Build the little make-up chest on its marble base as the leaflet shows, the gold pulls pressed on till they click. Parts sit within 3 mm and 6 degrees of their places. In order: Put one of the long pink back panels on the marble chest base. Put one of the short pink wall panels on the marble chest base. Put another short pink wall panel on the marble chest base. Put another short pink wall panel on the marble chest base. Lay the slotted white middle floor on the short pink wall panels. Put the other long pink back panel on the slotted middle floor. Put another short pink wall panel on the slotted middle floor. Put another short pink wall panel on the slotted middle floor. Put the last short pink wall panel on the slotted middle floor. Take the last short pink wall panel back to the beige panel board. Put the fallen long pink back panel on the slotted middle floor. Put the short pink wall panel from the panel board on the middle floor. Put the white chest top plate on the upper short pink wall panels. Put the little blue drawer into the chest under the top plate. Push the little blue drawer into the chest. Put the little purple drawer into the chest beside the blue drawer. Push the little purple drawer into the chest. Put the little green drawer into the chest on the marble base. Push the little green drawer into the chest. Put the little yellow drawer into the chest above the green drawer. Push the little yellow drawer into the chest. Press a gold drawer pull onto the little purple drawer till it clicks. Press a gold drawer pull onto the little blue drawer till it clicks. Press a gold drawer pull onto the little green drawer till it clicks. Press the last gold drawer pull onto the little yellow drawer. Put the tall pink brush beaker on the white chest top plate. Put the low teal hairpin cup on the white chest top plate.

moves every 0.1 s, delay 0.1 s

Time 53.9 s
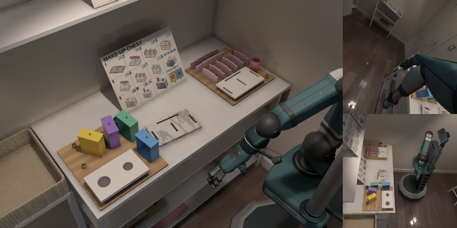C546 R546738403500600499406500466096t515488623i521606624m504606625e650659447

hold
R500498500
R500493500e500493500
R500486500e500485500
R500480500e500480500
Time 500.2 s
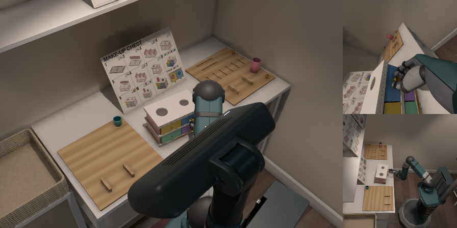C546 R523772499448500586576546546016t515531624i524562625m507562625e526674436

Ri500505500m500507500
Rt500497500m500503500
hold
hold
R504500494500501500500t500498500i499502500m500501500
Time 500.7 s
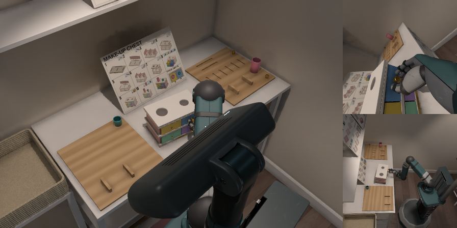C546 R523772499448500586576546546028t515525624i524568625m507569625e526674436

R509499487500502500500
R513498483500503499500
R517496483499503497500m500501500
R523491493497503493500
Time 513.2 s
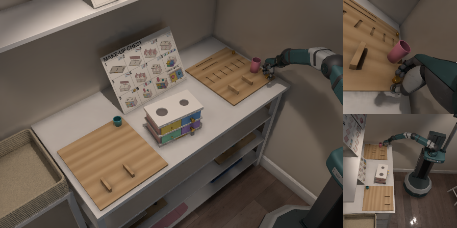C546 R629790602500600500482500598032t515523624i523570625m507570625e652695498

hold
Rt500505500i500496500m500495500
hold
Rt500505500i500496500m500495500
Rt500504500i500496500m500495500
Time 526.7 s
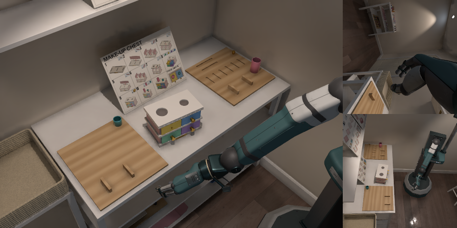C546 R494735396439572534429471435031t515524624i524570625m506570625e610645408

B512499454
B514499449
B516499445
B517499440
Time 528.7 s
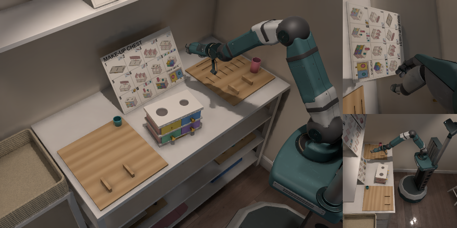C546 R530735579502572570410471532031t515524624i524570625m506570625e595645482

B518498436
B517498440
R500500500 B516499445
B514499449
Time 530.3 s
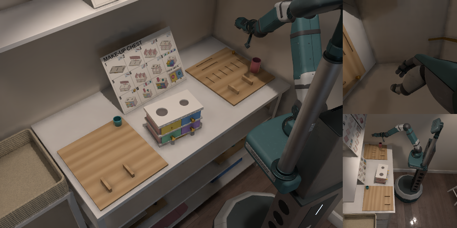C546 R591735628531572562431471567031t515524624i524570625m506570625e609645513

hold
hold
R500500500
hold
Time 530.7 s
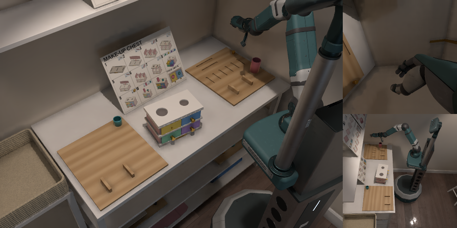C546 R587735630530572563430471566031t515524624i524570625m506570625e607645515

hold
hold
hold
hold
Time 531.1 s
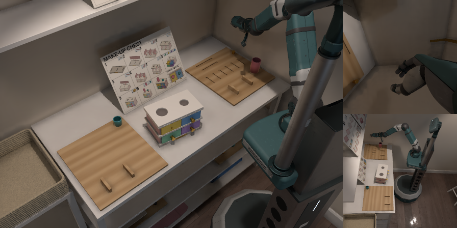C546 R587735631530572563430471566031t515524624i524570625m506570625e607645516

hold
R501504503498501502500 B500500500
R501510507496503505500
R502520514493506508500
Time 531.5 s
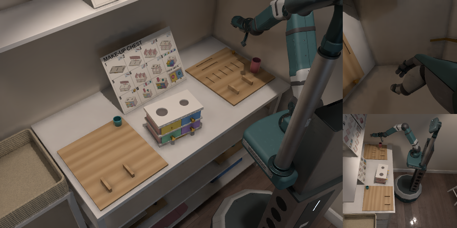C546 R587736631530573562431471567031t515524624i524570625m506570625e607645516

R502528519489508512500
R503535524487511514500
R503538526487513515500
R503539526486514516500
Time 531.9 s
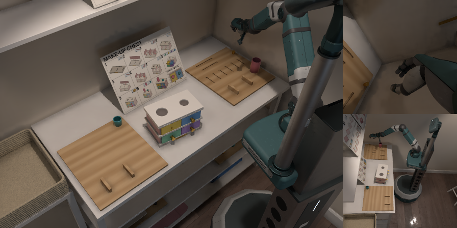C546 R588748639523586546445472579031t515524624i524570625m506570625e607654525

R503539526486515515500
R504538525487515514500
R504536524489514513500
R503530520491512510500
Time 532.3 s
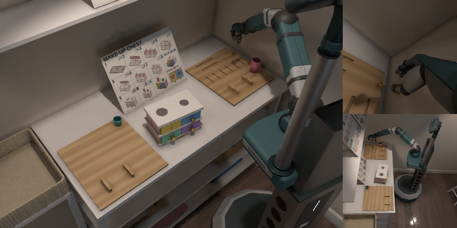C546 R589766649509597522470482594031t515524624i524570625m506570625e607673537

R503524515493510508500
R502516510495507505500
R501509506497504503500
R501504503
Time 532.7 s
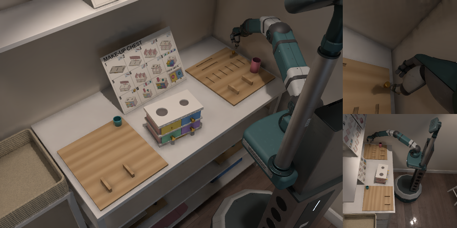C546 R590777656500600509487491599031t515524624i524570625m506570625e607689543

hold
hold
hold
R500507500
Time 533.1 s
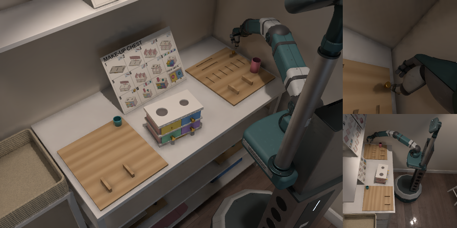C546 R590778656499600508488491599031t515524624i524570625m506570625e608691544

R500515501
R500522501
R500524500
R500520500
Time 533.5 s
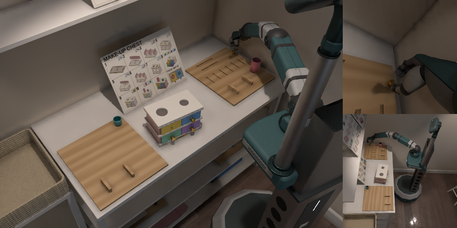C546 R590785657499600508488492599031t515524624i524570625m506570625e607696545

R500514500
R501508500
hold
R500500500
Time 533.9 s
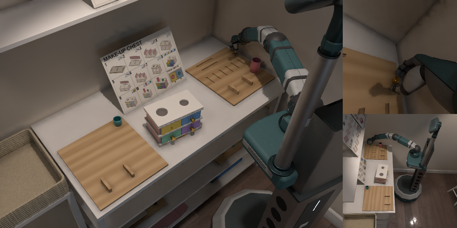C546 R590790657499600509488491599031t515524624i524570625m506570625e607701545

hold
Rt501506500i500495500m500495500
hold
Ri500495500m500495500
Rt500505500i500495500m500495500
Ri500495500m500495500
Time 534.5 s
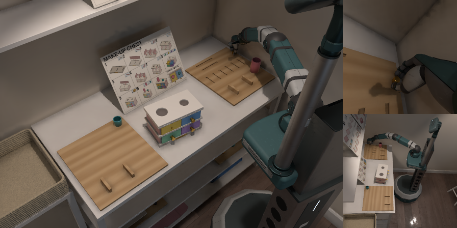C546 R590790657499600509488491599021t515529624i524565625m506566625e607701545

Rt500504500i500495500m500495500
Rt500505500i500494500m500495500
Rt500501500i500499500m500499500
Rt500507497i499497498m500497498
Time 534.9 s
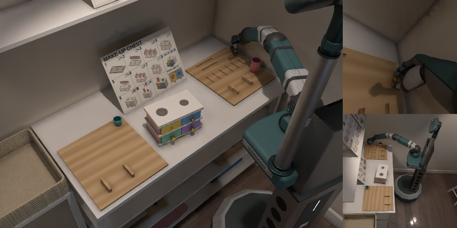C546 R590790657499600509488491599014t515532625i524561626m506561626e607701545

Rt501513495i499494497m500495497
Rt501517494i499492497m499493497
hold
Rt501515495
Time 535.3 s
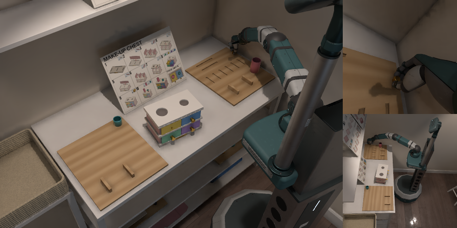C546 R590790657499600509488491599011t515534624i524560625m506560625e607701545

hold
hold
R500493500
R500486500
R500478499
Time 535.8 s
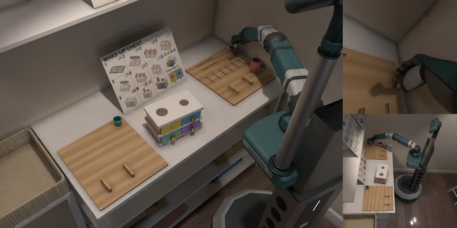C546 R590789657499600509488491599011t515534624i525560625m506560625e607700545

R498473498501499500500
R490475494502496498500
R480480487503492496500
R467484478506486493500
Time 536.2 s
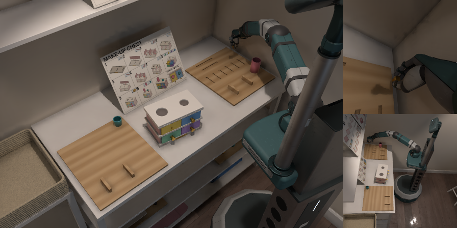C546 R588779655500599511485490598011t515534624i525560625m506560625e607691544

R458486469508482490500
R455487464509480489500
R457489464509481490500
R463491469508484492500
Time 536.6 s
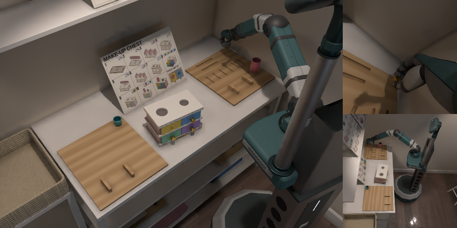C546 R572772643509597523459482590011t515534624i525560625m506560625e600675537

R472493476506488493500
R481495484504491495500
R488497490502495497500
R494499495501498499500
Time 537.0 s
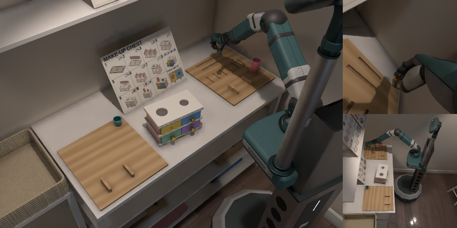C546 R560769633513592536441479578011t515534624i525560625m506560625e594667531

hold
hold
hold
B497500504
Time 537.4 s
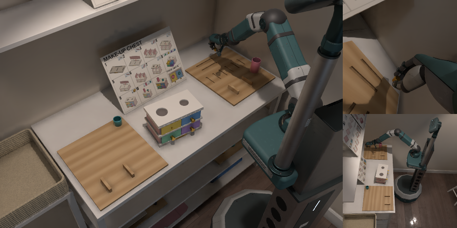C546 R559769632513592537439478576011t515534624i525560625m506560625e594666531

B489500517
B479499533
R499497497t502514496i498492498m500493497 B469499547
B462498555
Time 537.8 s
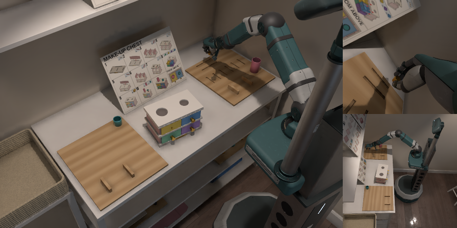C546 R547769621511592537433479571011t515534624i525560625m506560625e591666525

R500499499500500500500 B459498562
B459498562
B464498556
B471499545
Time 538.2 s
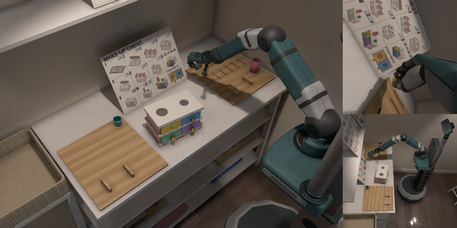C546 R526768587503592539421479558011t515534624i524560626m506560625e587666502

R500502502 B480499530
B491500513
R501501502
R500501502
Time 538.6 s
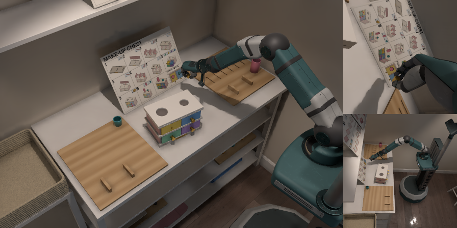C546 R520768574501592539417479552011t515534624i524560626m506560625e586666490

hold
hold
hold
hold
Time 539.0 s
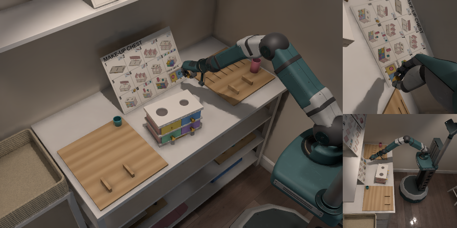C546 R520768574501592539417479552011t515534624i524560626m506560625e586666491

hold
hold
Ri498491497
hold
R500496495501499500500
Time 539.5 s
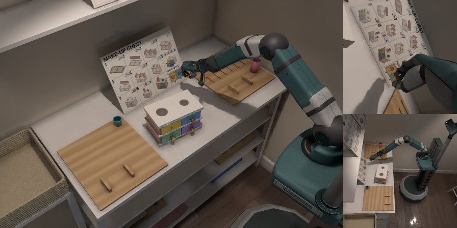C546 R519768574501592539417479552011t515534624i524560626m506560625e586666490

R500491488503497499500
R499482477505493498500
R498473466507491497500
R499468457509488496500
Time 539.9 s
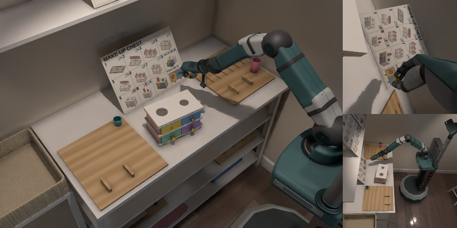C546 R519763567500590544413478544011t515534624i524560626m506560625e587661487

R500466451510487495500
R499467448511485494500
R499471446513484494500
R498477446515483495500
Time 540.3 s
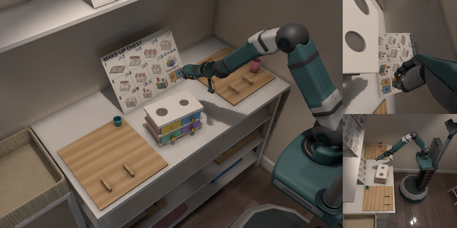C546 R519748546495581559405479521011t515534624i524560626m506560625e592646473

R497483445516482494500
R497489445517482494500
R497494445518482495500
R498499446519482496500
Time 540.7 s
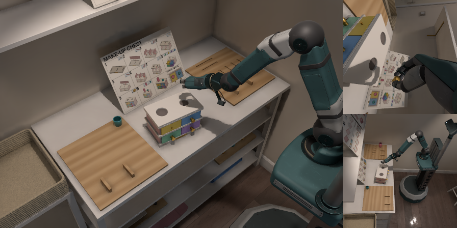C546 R518740523483564574402485490011t515534624i524560626m506560625e596637460

R498504447520482496500
R498509449521482496500
R498515451521483497500
R495524455521484498500
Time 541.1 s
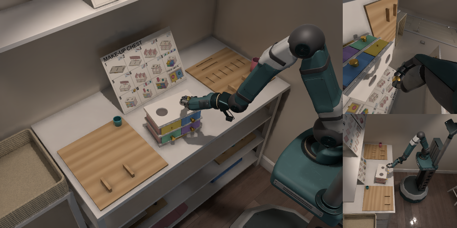C546 R517742501464541584408499461011t515534624i524560626m506560625e594636453

R492533460520485499500
R489541466518487500500
R488545471517489500500
R489543477514491500500
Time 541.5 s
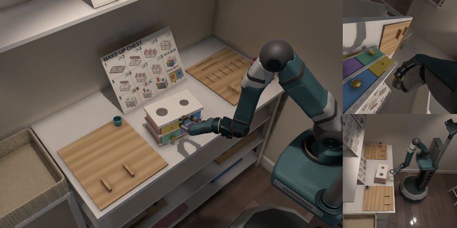C546 R513756485447517583418514445011t515534624i524560626m506560625e576648454

R490537481512493501500
R489529490509495501500
R488521500506498500500
R490512506503500500500
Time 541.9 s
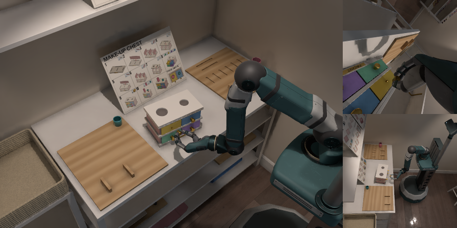C546 R507770479440503580423523441011t515534624i524560626m506560625e560668454

R493505507
R496502505
hold
hold
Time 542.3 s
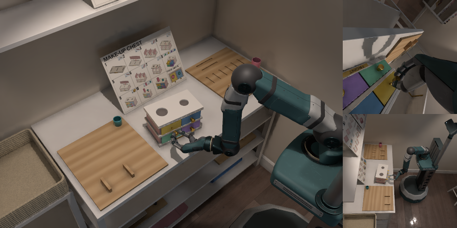C546 R505773481440501580422524442011t515534624i524560626m506560625e558673455

R501499500500500500500
Rt500514495m500494497
R498500502499500501500
R496500504498501503500
R496499505498501504500
R496499505498501503500
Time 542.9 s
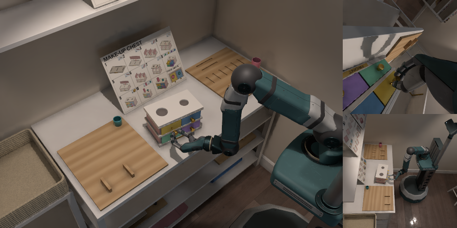C546 R504773482441501581421521442011t515534624i524560626m506560625e558673456

R496499505498501502500
R496500505499501501500
R497500505
R498500504
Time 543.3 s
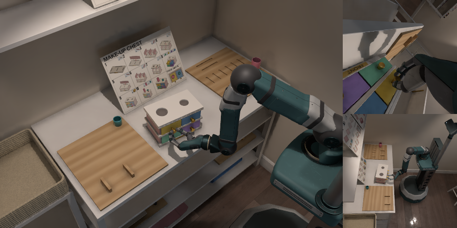C546 R502772484442501582420517443011t515534624i524560625m506560625e558674457

hold
R500500501500500500500
hold
hold
R499500501
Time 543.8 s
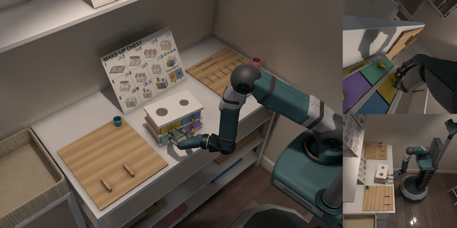C546 R502773485443501582419517443011t515534624i524560625m506560625e558674457

R498500503
R498500504500501500500
R498500504
R498500504t502514496
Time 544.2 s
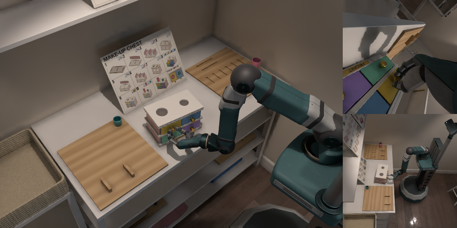C546 R501773486443501582419517444011t514534624i524559625m506560625e558674458

R497500504
hold
hold
R500500499
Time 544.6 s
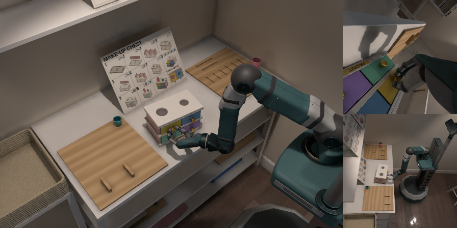C546 R501773487443501582419517444011t514533624i524559625m506560624e558675458

R503500496500499500500
R503500495
R503500495500499500500
R502500497t503515495i498491496m500495498
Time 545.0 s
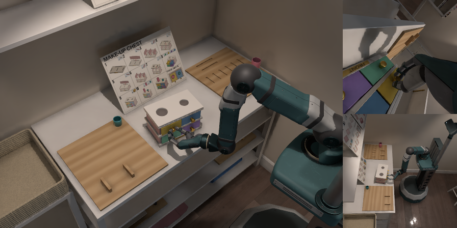C546 R502773486443501582419517443011t515533624i524559625m506560625e558674457

hold
hold
hold
hold
R499500502
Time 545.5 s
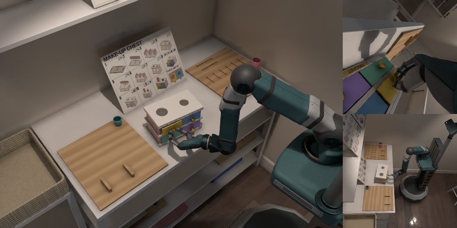C546 R502772485442501582420517443011t515533624i523559625m506560625e558674457

R498500504
R497500504500501500500
R497500504
hold
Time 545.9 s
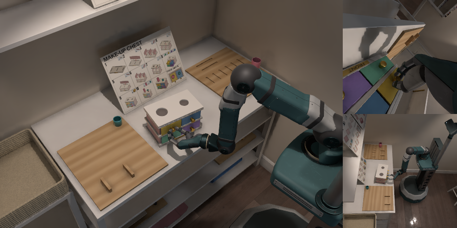C546 R501772486443501582419518444011t515533624i523559625m506560625e558674458

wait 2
Rt501507498i499496499m500497499
Rt500499500i500499500m500499500
Rt500498500i500502500m500502500
Rt500496500i500504500m500504500
Rt500493500i500508500m500508500
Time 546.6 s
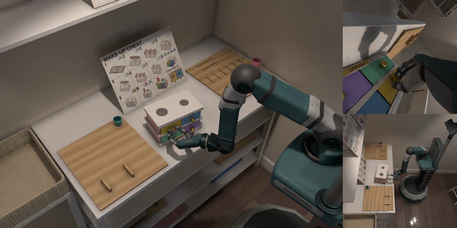C546 R501773486443501582419518444015t514531624i524561625m506561625e558674458

Ri500508500m500508500
Ri500504500m500504500
Rt501499500
hold
hold
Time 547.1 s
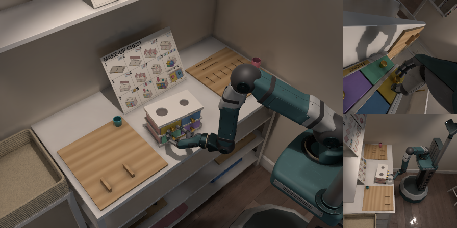C546 R501773487443501582419518444028t515525624i524568625m506569625e558674458

R504500494500499500500t500488500i500512500m500512500
R509500487500498500500t500480500i500520500m500520500
R513497483499498500500
R517492485498498500500
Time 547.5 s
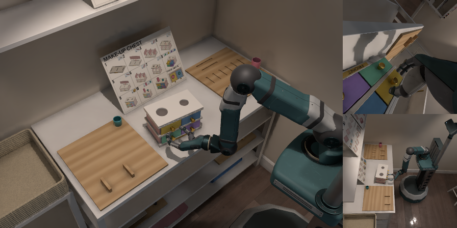C546 R503772483441501581420517442056t515512625i524583625m506583625e558674457

R520481496496501499500
R521471508494504499500t500499500
R524462518491507499500
R526458525488510499500
